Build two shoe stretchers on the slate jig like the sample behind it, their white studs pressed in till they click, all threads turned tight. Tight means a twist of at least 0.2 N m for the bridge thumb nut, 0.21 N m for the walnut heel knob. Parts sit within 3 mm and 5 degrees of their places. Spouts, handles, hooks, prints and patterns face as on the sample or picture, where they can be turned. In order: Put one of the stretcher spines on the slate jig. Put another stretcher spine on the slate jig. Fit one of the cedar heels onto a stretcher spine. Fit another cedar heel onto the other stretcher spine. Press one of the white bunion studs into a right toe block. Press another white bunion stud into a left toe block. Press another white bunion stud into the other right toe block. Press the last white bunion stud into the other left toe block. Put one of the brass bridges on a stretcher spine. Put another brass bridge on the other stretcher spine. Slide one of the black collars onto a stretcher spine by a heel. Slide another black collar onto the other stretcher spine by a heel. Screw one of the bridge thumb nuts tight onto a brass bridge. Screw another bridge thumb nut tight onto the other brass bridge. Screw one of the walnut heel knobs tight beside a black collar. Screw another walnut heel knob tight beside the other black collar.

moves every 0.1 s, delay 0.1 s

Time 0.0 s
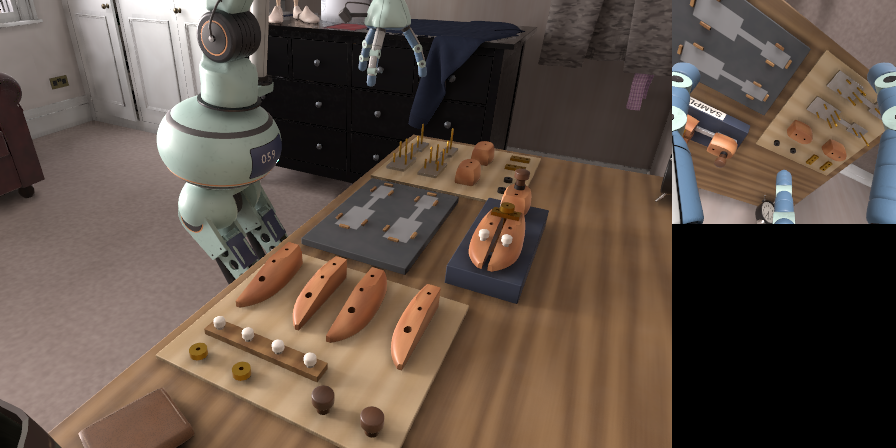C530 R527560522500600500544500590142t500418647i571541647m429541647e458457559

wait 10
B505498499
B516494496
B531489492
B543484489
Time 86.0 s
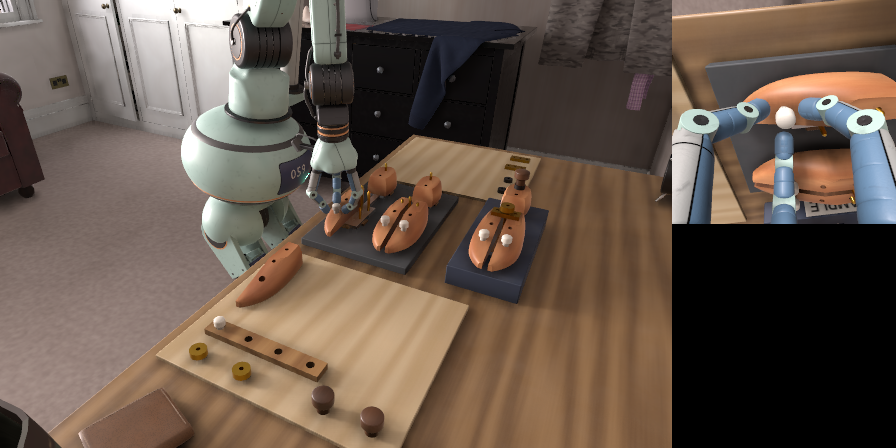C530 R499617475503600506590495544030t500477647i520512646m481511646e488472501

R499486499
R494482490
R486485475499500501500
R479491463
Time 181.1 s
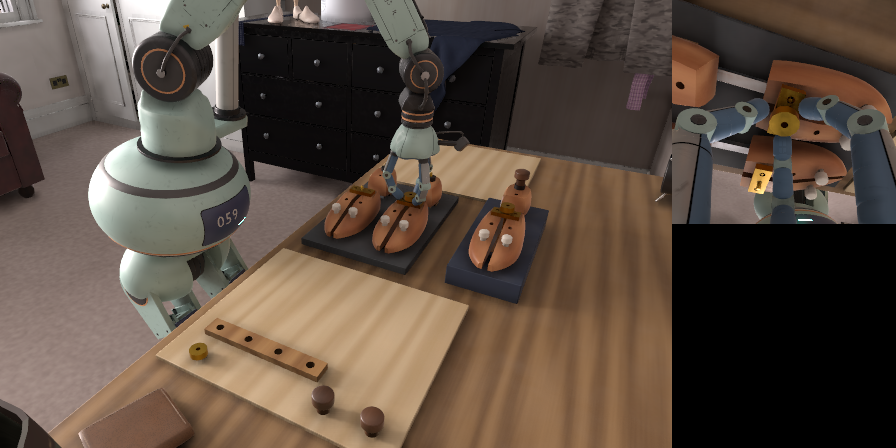C530 R538613478500600500441500419033t500476646i521512647m478511647e487479479

R500500501500445500500
R500500500500446500500
R499500500500446500500
R499500500500446500500
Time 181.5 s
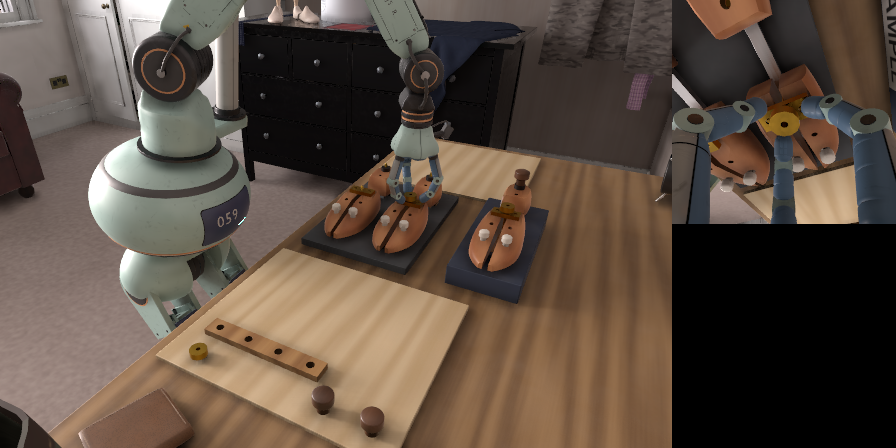C530 R538613478500600500520500402036t500475646i523513647m477513647e487479479

R500500500500446500500
R500500499500446500500
R500500499500445500500
R499500499500445500500
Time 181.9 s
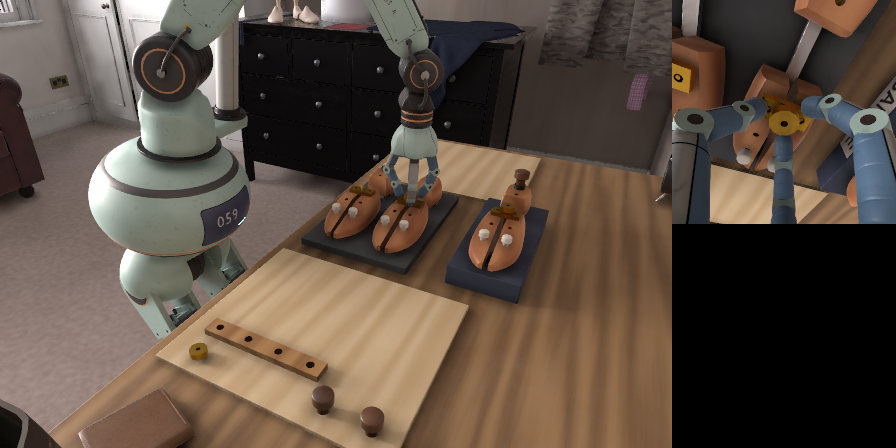C530 R538613478500600500586500449036t500475646i523513647m477513647e487479479

R499500500500445500500
R500500500500446500500
R501500500500445500500
R501500499500445500500
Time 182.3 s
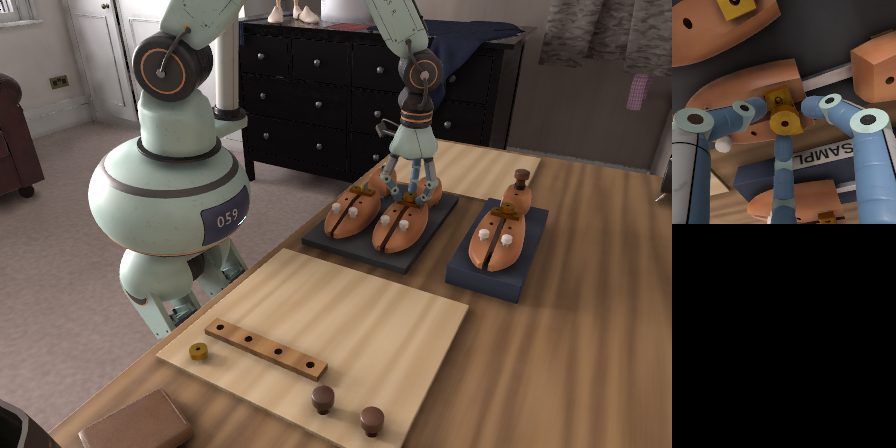C530 R538613478500600500596500529036t500475646i523513647m477513647e487478479

R500500499500446500500
R500500500500446500500
R500500500500446500500
R500500500500446500500
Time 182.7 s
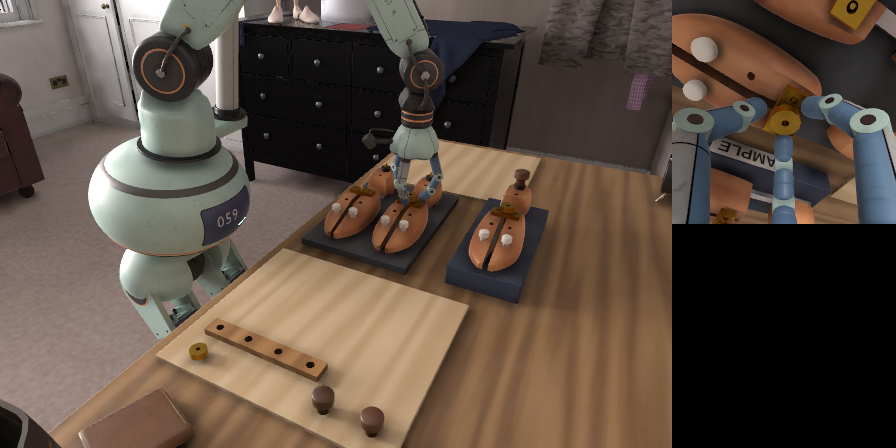C530 R538613478500600500544500590036t500475646i523513647m477513647e487479479

R501500500500445499500
R501500500500445499500
R500500500500446500500
R500500500500446500500
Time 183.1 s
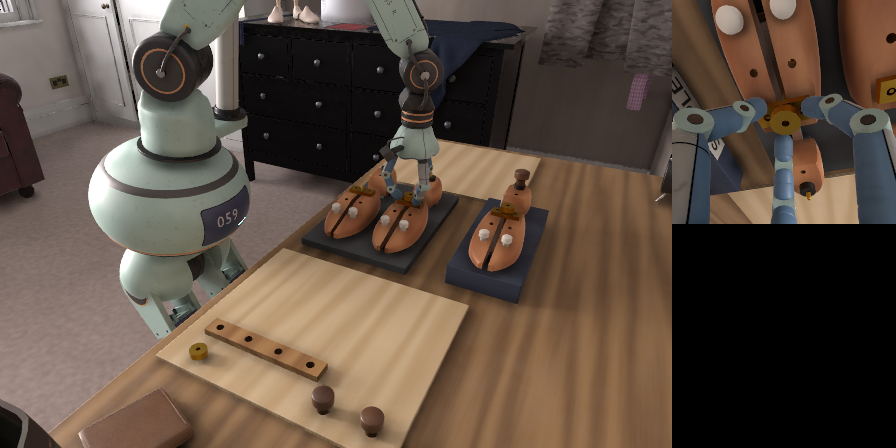C530 R538613478500600500463500593036t500475646i523513647m477513647e487479479

R501500500500446500500
R500500500500446500500
R500500501500450499500
R500500501500468499500
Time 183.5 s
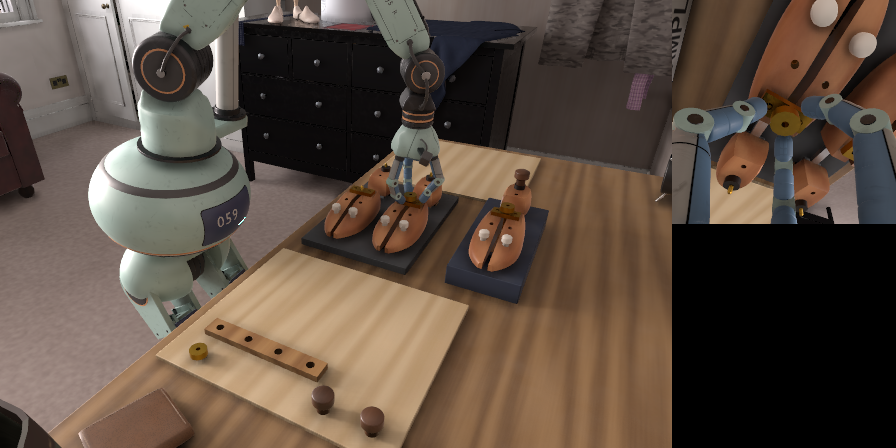C530 R538613478500600500407500536036t500475646i523513647m477513647e487479479

R500500500
hold
hold
Rt500509501i495498500m505498500
hold
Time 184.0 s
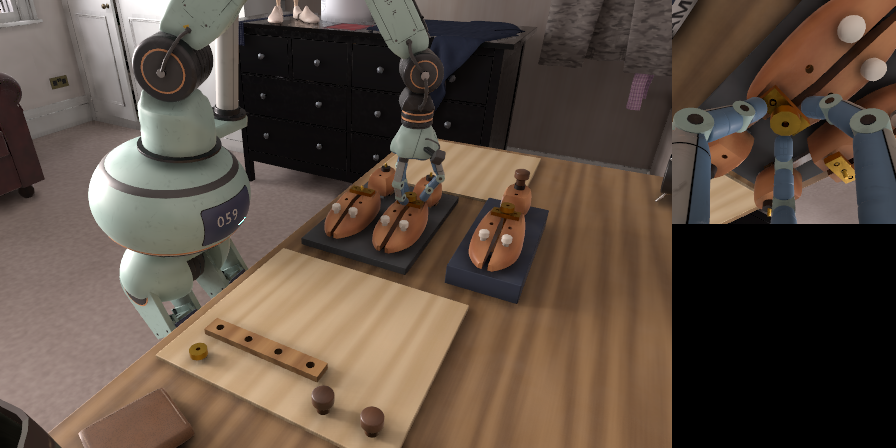C530 R538613478500600500402500518036t500475646i523513647m477513647e487479479

Rt500505500i495498500m505498500
Rt500503500i496497500m505497500
Rt500501500i495497500
Rt500508496i491495495m509495495
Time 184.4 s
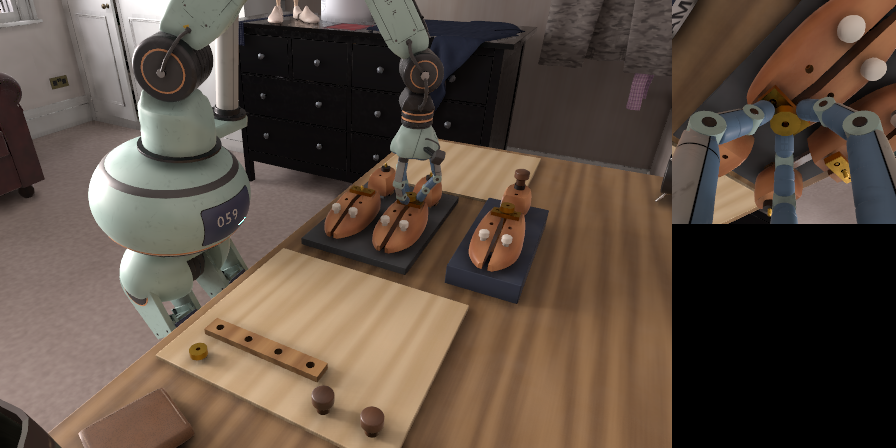C530 R538613478500600500402500519024t500482647i518511647m482511647e487479479

Rt500516492i482490489m517490489
Rt500519490i478487486m522487486
R500499500500511500500t500520489i477487485m523486485
R500499500500532500500i476488485
R500499500500546500500m523485485
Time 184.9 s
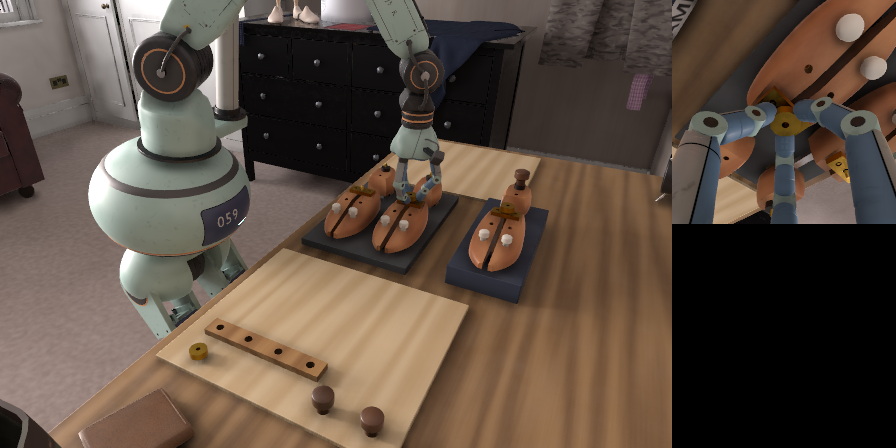C530 R538613478500600500403500525020t500484646i517508646m484510646e487479479

R500499500500550500500
R500499500500551501500
R500499500500551501500
R500499500500551500500
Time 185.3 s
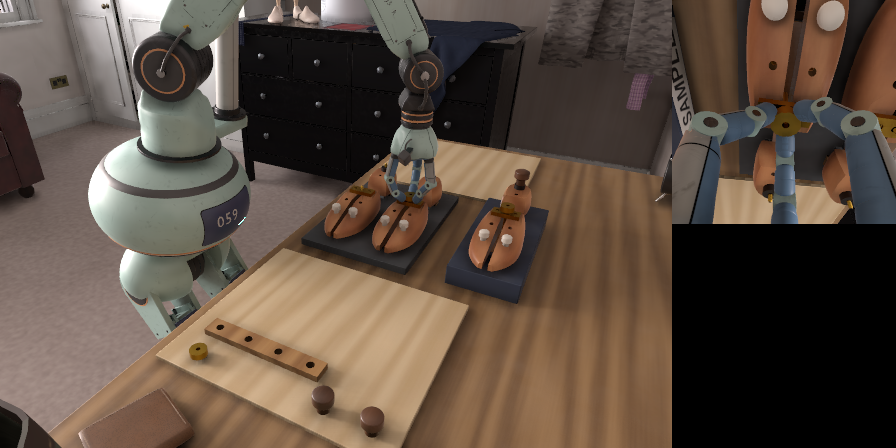C530 R538613478500600500444500583020t500484646i516508646m484510646e487479479

R500499500500551500500
R499499500500551500500
R499499500500551500500
R500499500500550500500i475489485m523484484
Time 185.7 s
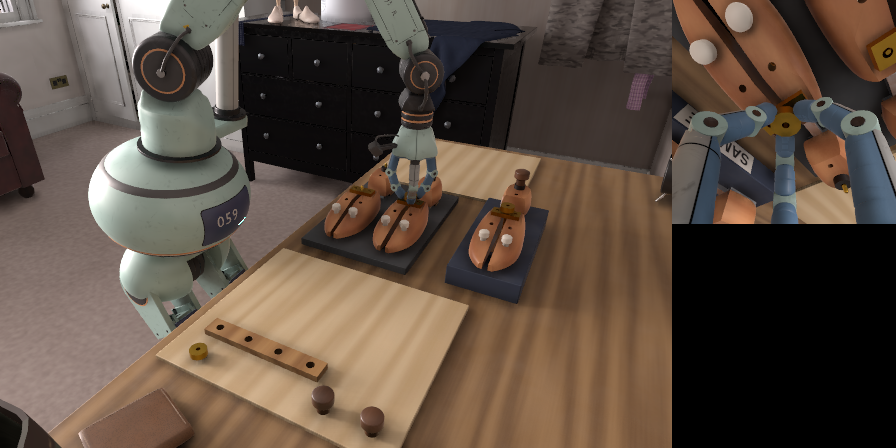C530 R538613478500600500519500598020t500485646i516509646m484510646e487479479

R500499500500550500500
R500500500500550500500
R500500500500550500500
R500499500500550500500
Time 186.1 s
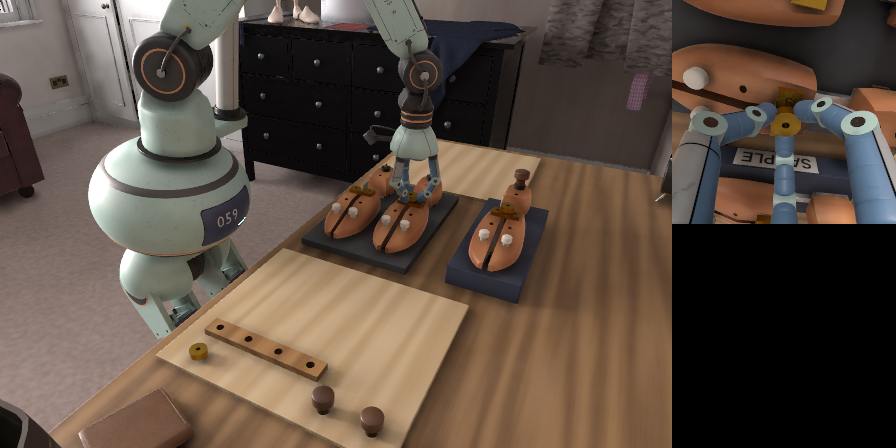C530 R538613478500600500576500565020t500485646i516509646m484510646e487479479

R500500500500550500500
R500500499501551500500
R500499499501550500500
R499500499500551500500i474491484m521482484
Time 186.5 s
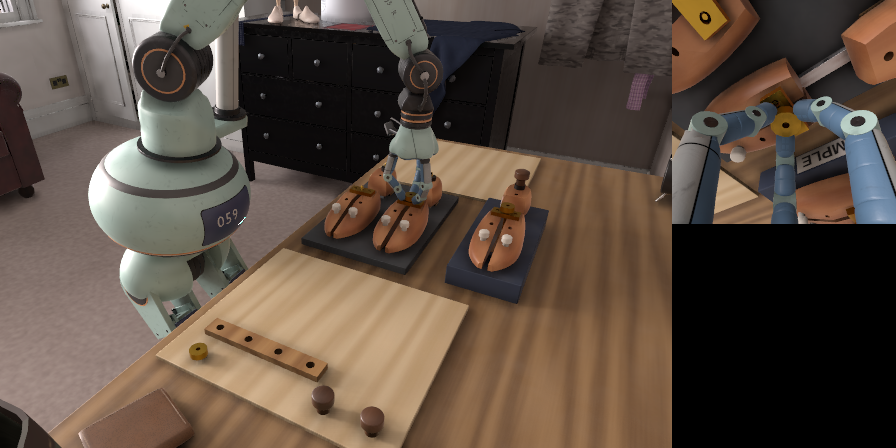C530 R538613478500600500599500485020t500485646i517508646m485511646e487479479

R499500499500551500500
R499499499500551500500i472493484m520481485
R499499499500550500500
R499499500500542500500t500519490i471495484m517478485
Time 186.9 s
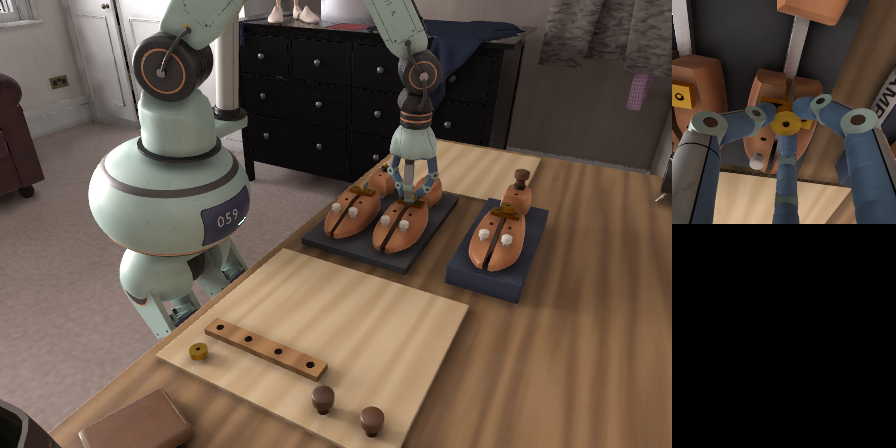C530 R538613478500600500560500420020t500484646i518506646m487513645e487479479

R500499500500525500500
R500500500500511500500m515479487
Ri469494483m517487488
R500500499
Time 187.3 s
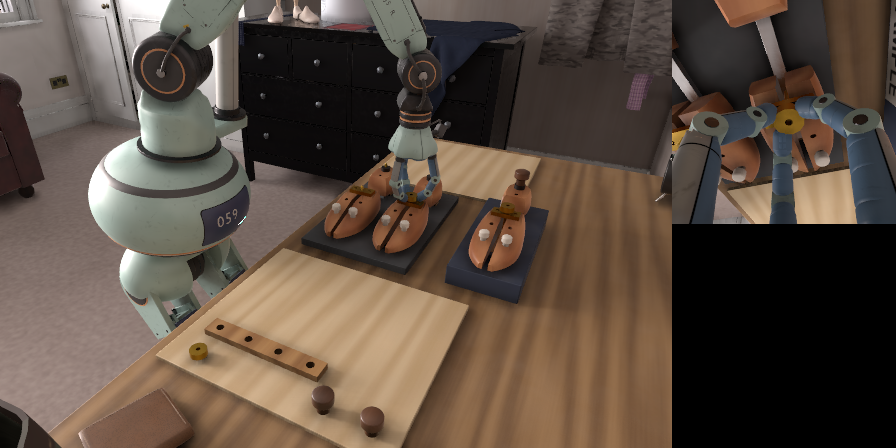C530 R537613478500600500523500403019t500485646i520508646m486506644e487478479

hold
hold
R500500499500499500500t500509496i484495493m509493495
R500500499500494500500t500499500i499500500m500499500
R501500499500476500500t500498500i501501500m498501500
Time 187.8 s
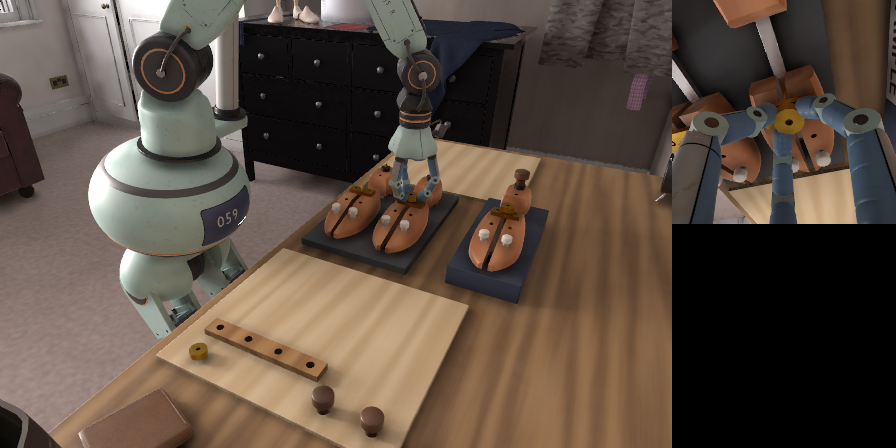C530 R537613478500600500524500403019t500485646i520508646m486506644e487478479

R502500499500457500500t500496500i503503500m496502500
R502500500499448500500t500489500i508506500m491507501
R501500501499451500500t500487499i506506500m489509501
R500500501500468500500t500490500i502504500m492507501
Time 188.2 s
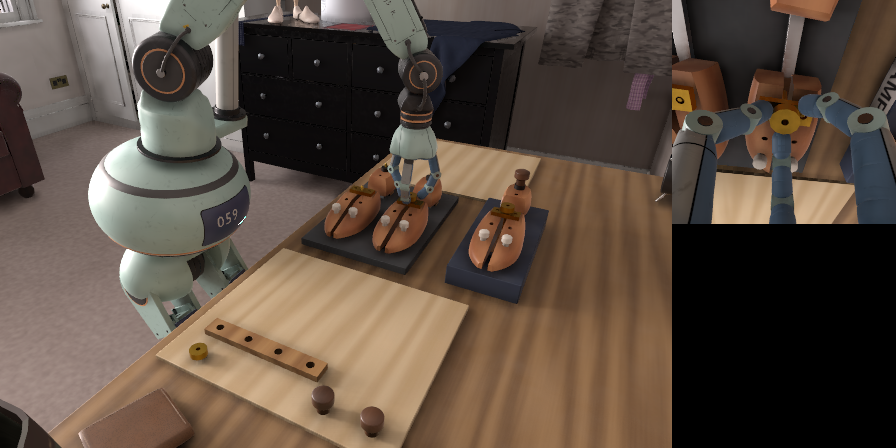C530 R538613478500600500571500430030t500478646i524511647m481509645e487478479

Rt500497500m497503501
hold
hold
Rt500510500i489494500m509495500
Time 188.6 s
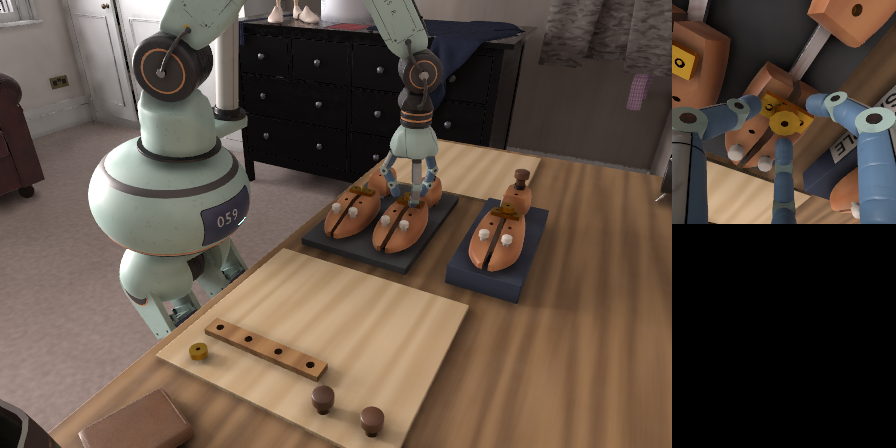C530 R538613478500600500588500452045t500470646i526515647m474515646e487478479

Rt500511500m510494500
Rt500511500i490494500m511494500
Rt500503499i495497498m505498498
Rt500508496i488493493m511494494
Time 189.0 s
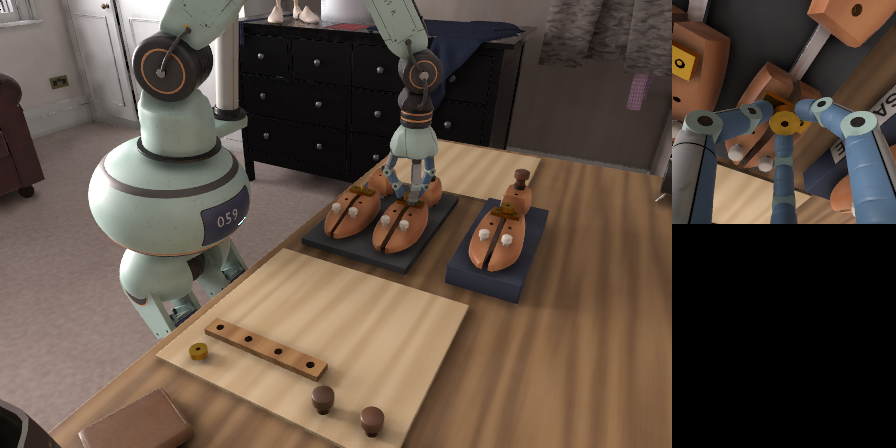C530 R538613478500600500588500452023t500481647i517510647m483510647e487478479

Rt500513494i482490489m517490490
R500500500500507500500
R500499499500521500500
R499499499500527500500t500512494i482491490
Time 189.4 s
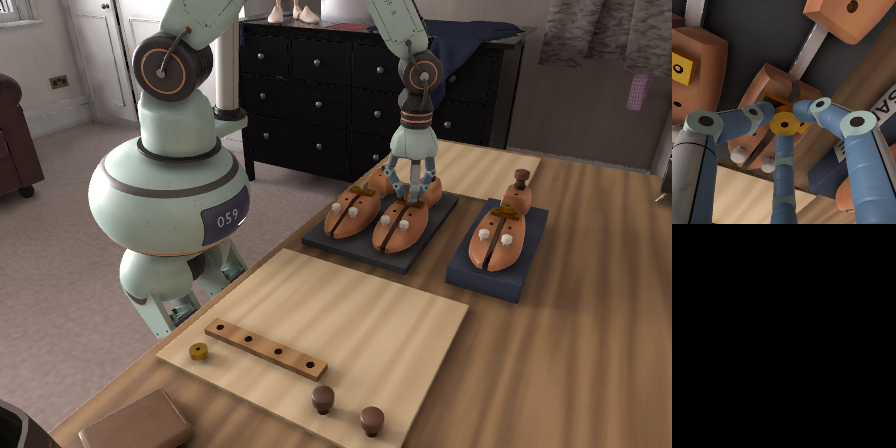C530 R538613478500600500583500444020t500482645i516508646m484510646e487479479

R499499499500524500500i481493490m514489491
R499499500500520500500i479495490m514487491
R499499500500518500500t500514493i475495487m515484489
R499499500500518500500t500515492i473495485m516481487
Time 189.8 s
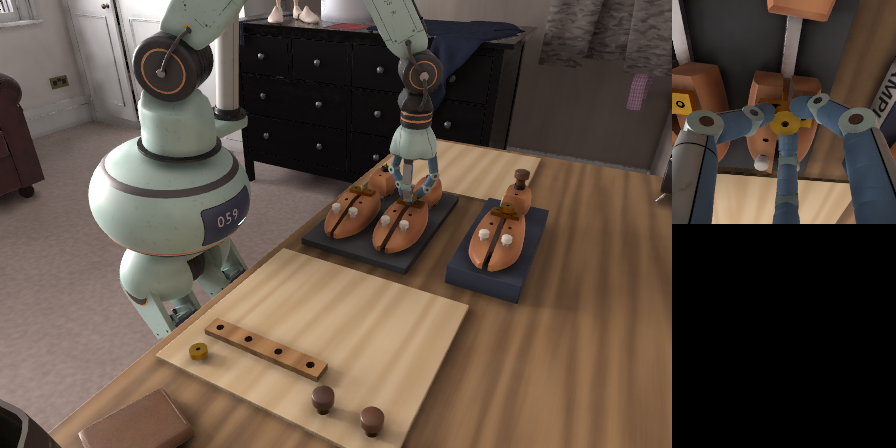C530 R538613478500600500559500419020t500483645i518504646m487513645e487479479

R499499499500519500500t500516492i471496485m517479486
R499499499500519500500i471498485m516478486
R499499499500519500500i470501485m514476486
R499499499500515500500
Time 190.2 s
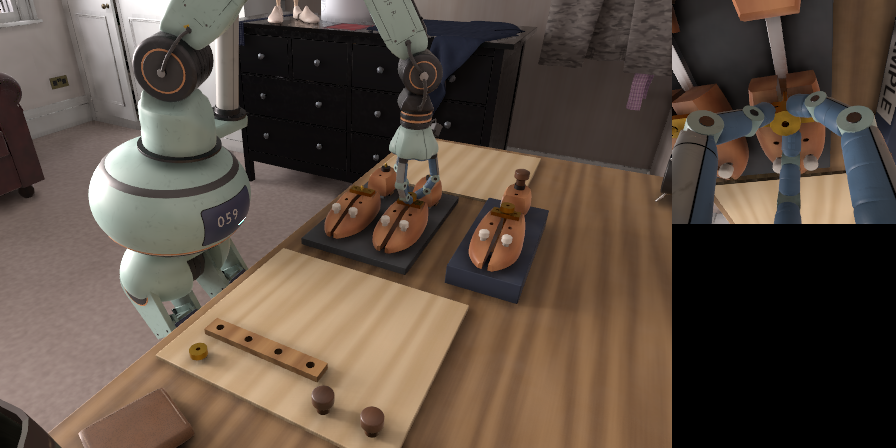C530 R538613478500600500538500407020t500483645i518501645m489515645e487479479

Rt501516491i469504485m512473486
hold
Rt501516491i468506485m511471485
R498499499
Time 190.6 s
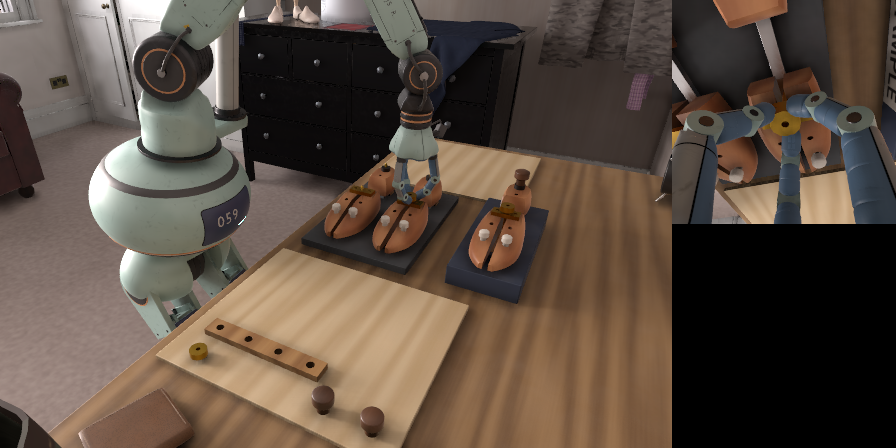C530 R538613478500600500526500403020t500483645i518501645m489514645e487479479

Rt501509496i483500493m509487493
Rt500501500i500499500m501501500
Rt500498500i502501500m498501500
Rt500496500i503503500m496501500
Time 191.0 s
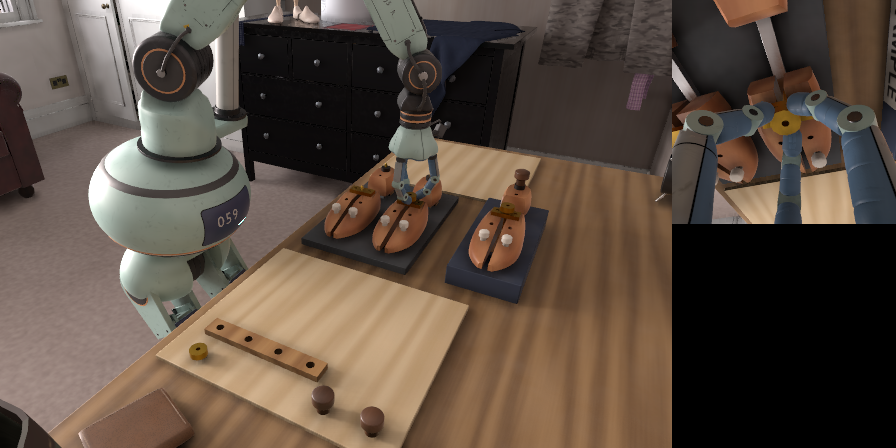C530 R537613478500600500526500403023t500482646i521500646m490516645e487478479

Rt500490500i507508500m489503501
R500500500t500490501i506512500m488501501
Ri504512501m490500501
Ri501507501m494498501
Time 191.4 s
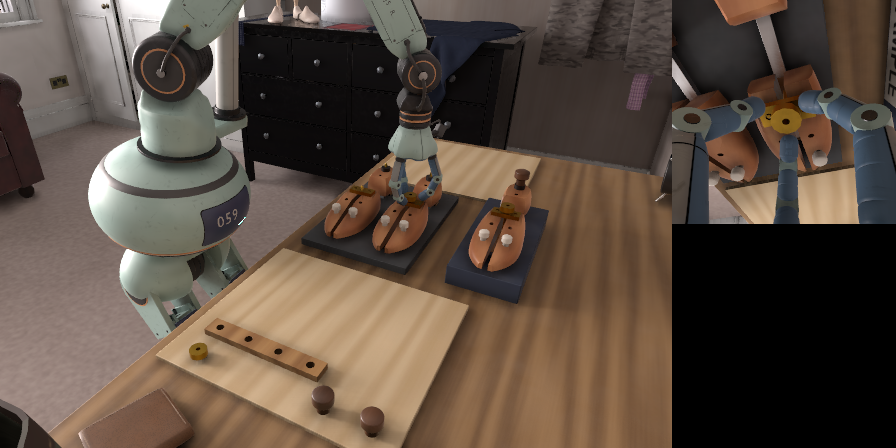C530 R537613478500600500525500403040t500472646i527510646m478517646e487478479

Ri499503501
Ri499501500
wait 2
R500490499500496500500t500502500i497499499m503498499
R498481497500491500500t500505499i493496498m507495498
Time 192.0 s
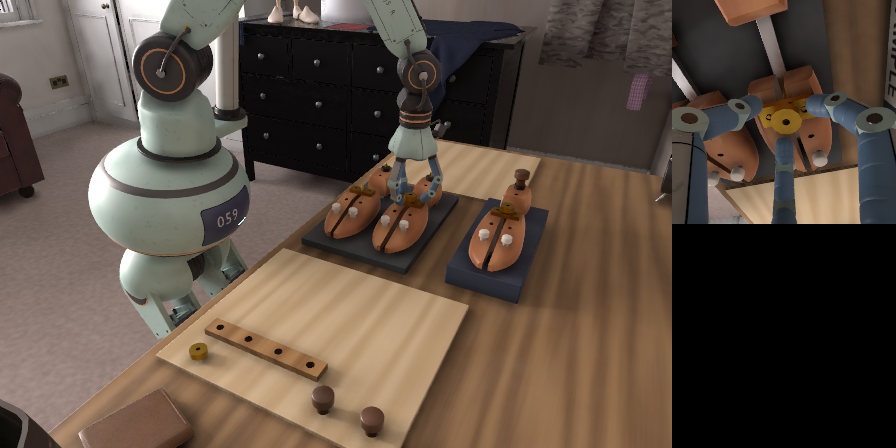C530 R537613478500600500525500403044t500470646i526515646m474515647e487478479

R490481490500487500500t500501500i498499500m502498500
R482486482500484500500t500504499i495497499m505497499
R478494476500483500500t500499501i502501501m497502501
R476501473500483501500
